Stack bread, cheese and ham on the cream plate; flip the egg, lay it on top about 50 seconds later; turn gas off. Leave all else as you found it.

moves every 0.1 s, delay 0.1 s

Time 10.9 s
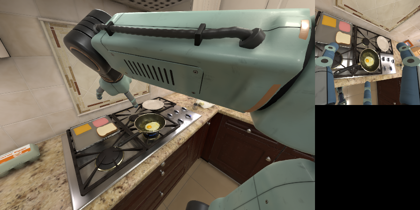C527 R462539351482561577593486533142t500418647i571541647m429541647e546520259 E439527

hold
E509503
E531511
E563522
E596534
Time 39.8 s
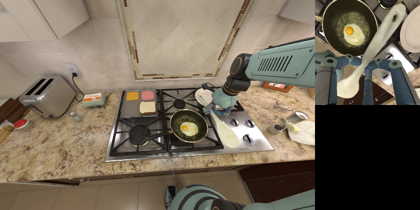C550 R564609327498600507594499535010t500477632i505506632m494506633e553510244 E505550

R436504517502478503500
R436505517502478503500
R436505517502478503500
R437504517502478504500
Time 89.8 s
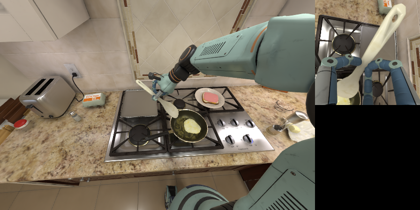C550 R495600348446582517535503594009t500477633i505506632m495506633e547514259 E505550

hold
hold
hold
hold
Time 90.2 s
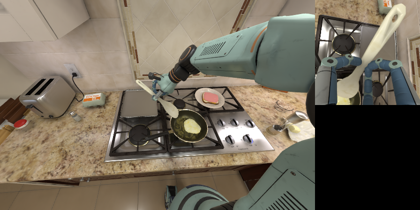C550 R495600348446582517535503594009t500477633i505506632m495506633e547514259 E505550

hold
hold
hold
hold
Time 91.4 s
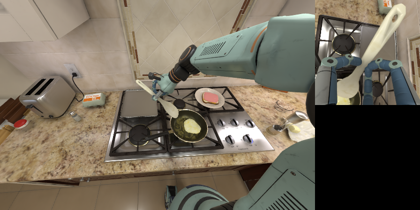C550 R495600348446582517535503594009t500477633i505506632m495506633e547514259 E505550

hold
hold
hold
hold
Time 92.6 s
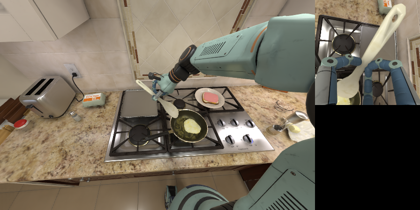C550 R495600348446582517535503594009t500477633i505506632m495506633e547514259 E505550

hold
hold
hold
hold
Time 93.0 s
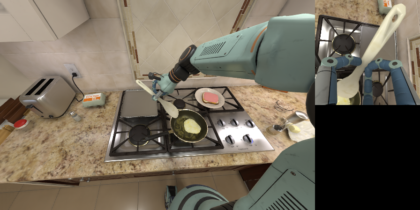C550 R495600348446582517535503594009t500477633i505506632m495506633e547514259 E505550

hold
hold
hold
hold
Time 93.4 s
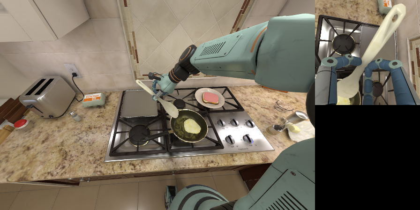C550 R495600348446582517535503594009t500477633i505506632m495506633e547514259 E505550

hold
hold
hold
hold
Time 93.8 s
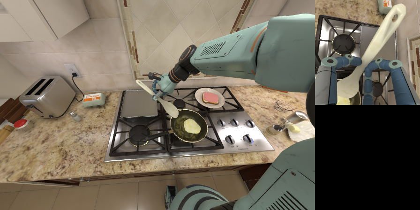C550 R495600348446582517535503594009t500477633i505506632m495506633e547514259 E505550

hold
hold
hold
hold
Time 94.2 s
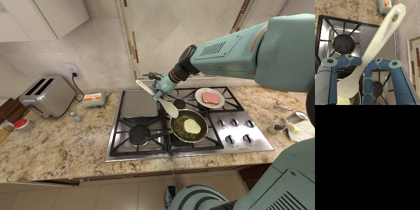C550 R495600348446582517535503594009t500477633i505506632m495506633e547514259 E505550

hold
hold
hold
hold
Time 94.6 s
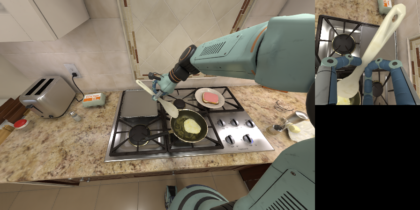C550 R495600348446582517535503594009t500477633i505506632m495506633e547514259 E505550

hold
hold
hold
hold
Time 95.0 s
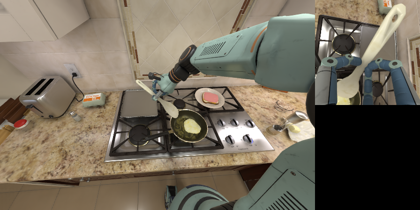C550 R495600348446582517535503594009t500477633i505506632m495506633e547514259 E505550

hold
hold
hold
hold
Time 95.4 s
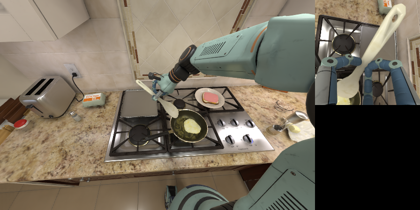C550 R495600348446582517535503594009t500477633i505506632m495506633e547514259 E505550

hold
hold
hold
hold
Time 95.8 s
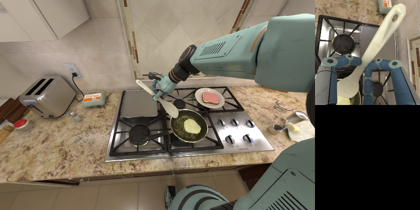C550 R495600348446582517535503594009t500477633i505506632m495506633e547514259 E505550

hold
hold
hold
hold
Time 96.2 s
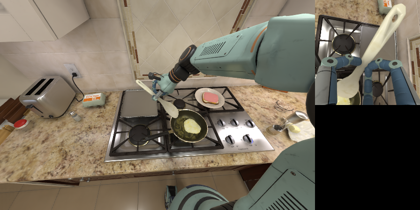C550 R495600348446582517535503594009t500477633i505506632m495506633e547514259 E505550

hold
hold
hold
hold
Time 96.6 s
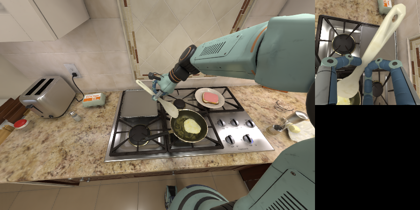C550 R495600348446582517535503594009t500477633i505506632m495506633e547514259 E505550

hold
hold
hold
hold
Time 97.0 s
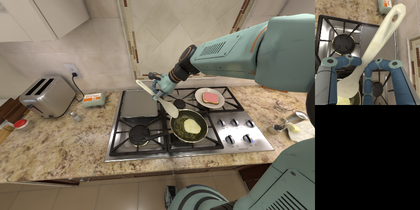C550 R495600348446582517535503594009t500477633i505506632m495506633e547514259 E505550

hold
hold
hold
hold
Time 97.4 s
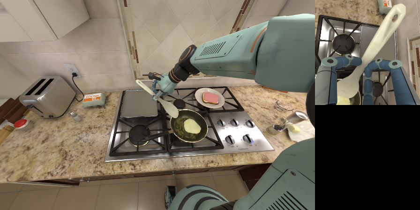C550 R495600348446582517535503594009t500477633i505506632m495506633e547514259 E505550

hold
hold
hold
hold
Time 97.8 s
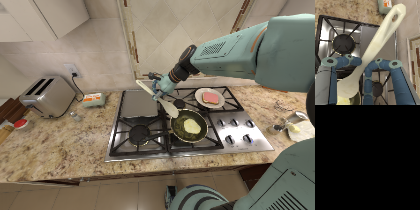C550 R495600348446582517535503594009t500477633i505506632m495506633e547514259 E505550

hold
hold
hold
hold
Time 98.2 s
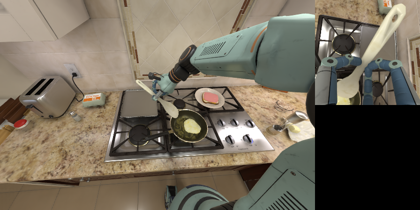C550 R495600348446582517535503594009t500477633i505506632m495506633e547514259 E505550

hold
hold
hold
hold
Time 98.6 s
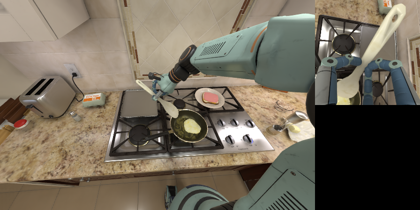C550 R495600348446582517535503594009t500477633i505506632m495506633e547514259 E505550

hold
hold
hold
hold
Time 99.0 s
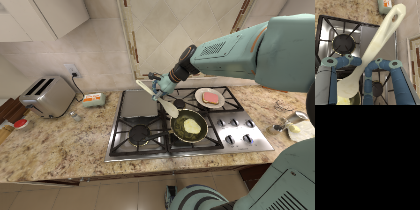C550 R495600348446582517535503594009t500477633i505506632m495506633e547514259 E505550

hold
hold
hold
hold
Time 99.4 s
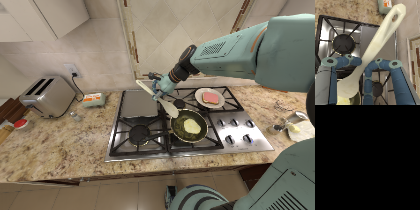C550 R495600348446582517535503594009t500477633i505506632m495506633e547514259 E505550

hold
hold
hold
hold
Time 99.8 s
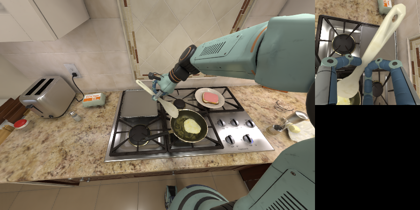C550 R495600348446582517535503594009t500477633i505506632m495506633e547514259 E505550

hold
hold
hold
hold
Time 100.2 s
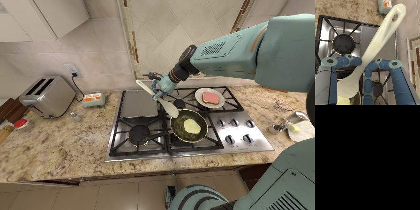C550 R495600348446582517535503594009t500477633i505506632m495506633e547514259 E505550

hold
hold
hold
hold
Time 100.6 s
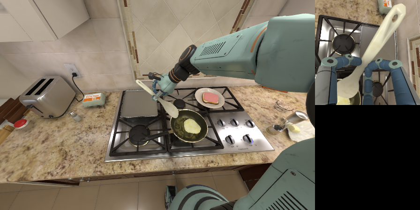C550 R495600348446582517535503594009t500477633i505506632m495506633e547514259 E505550

hold
hold
hold
hold
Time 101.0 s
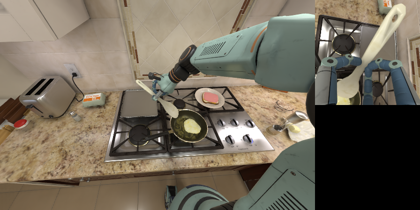C550 R495600348446582517535503594009t500477633i505506632m495506633e547514259 E505550

hold
hold
hold
hold
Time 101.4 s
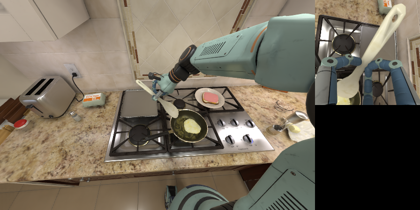C550 R495600348446582517535503594009t500477633i505506632m495506633e547514259 E505550

hold
hold
hold
hold
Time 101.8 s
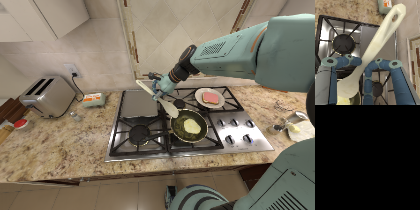C550 R495600348446582517535503594009t500477633i505506632m495506633e547514259 E505550

hold
hold
hold
hold
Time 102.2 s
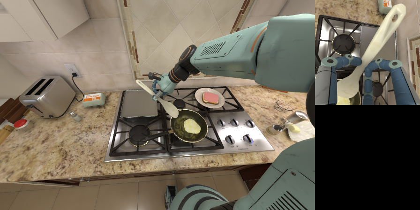C550 R495600348446582517535503594009t500477633i505506632m495506633e547514259 E505550

hold
hold
hold
hold
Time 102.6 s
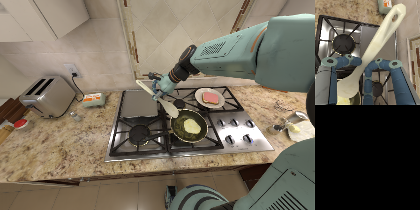C550 R495600348446582517535503594009t500477633i505506632m495506633e547514259 E505550

hold
hold
hold
hold
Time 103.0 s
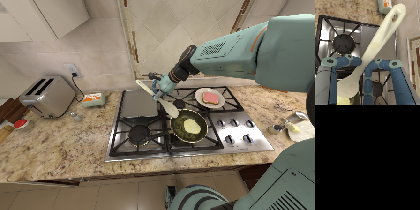C550 R495600348446582517535503594009t500477633i505506632m495506633e547514259 E505550

hold
hold
hold
hold
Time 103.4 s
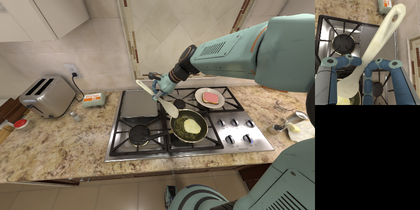C550 R495600348446582517535503594009t500477633i505506632m495506633e547514259 E505550

hold
hold
hold
hold
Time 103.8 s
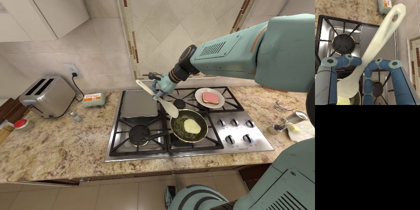C550 R495600348446582517535503594009t500477633i505506632m495506633e547514259 E505550

hold
hold
hold
hold
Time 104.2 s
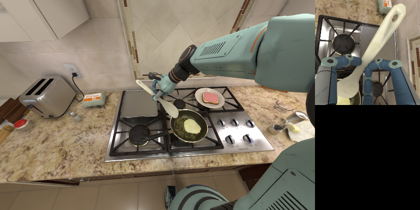C550 R495600348446582517535503594009t500477633i505506632m495506633e547514259 E505550

hold
hold
hold
hold
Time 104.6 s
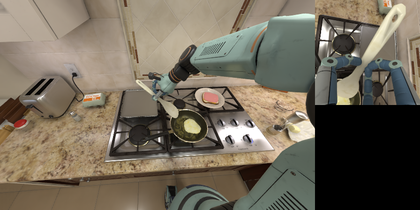C550 R495600348446582517535503594009t500477633i505506632m495506633e547514259 E505550

hold
hold
hold
hold
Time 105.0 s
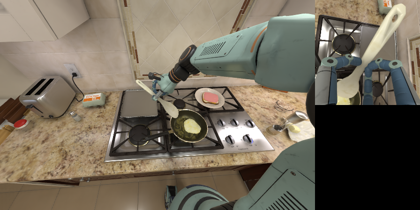C550 R495600348446582517535503594009t500477633i505506632m495506633e547514259 E505550

hold
hold
hold
hold
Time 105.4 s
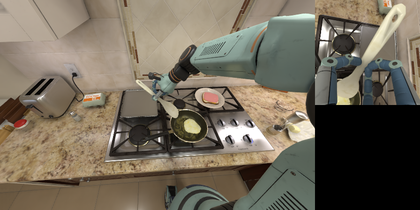C550 R495600348446582517535503594009t500477633i505506632m495506633e547514259 E505550

hold
hold
hold
hold
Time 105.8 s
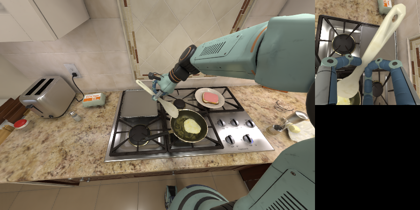C550 R495600348446582517535503594009t500477633i505506632m495506633e547514259 E505550

hold
hold
hold
hold
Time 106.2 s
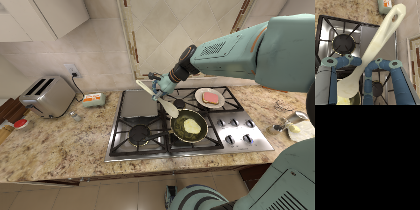C550 R495600348446582517535503594009t500477633i505506632m495506633e547514259 E505550

hold
hold
hold
hold
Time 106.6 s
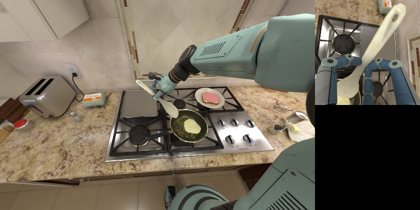C550 R495600348446582517535503594009t500477633i505506632m495506633e547514259 E505550

hold
hold
hold
hold
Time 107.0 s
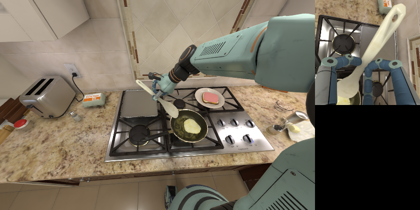C550 R495600348446582517535503594009t500477633i505506632m495506633e547514259 E505550

hold
hold
hold
hold
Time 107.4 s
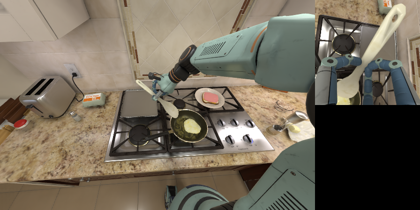C550 R495600348446582517535503594009t500477633i505506632m495506633e547514259 E505550

hold
hold
hold
hold
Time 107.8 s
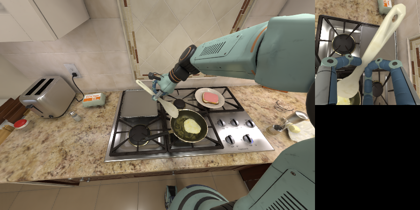C550 R495600348446582517535503594009t500477633i505506632m495506633e547514259 E505550

hold
hold
hold
hold
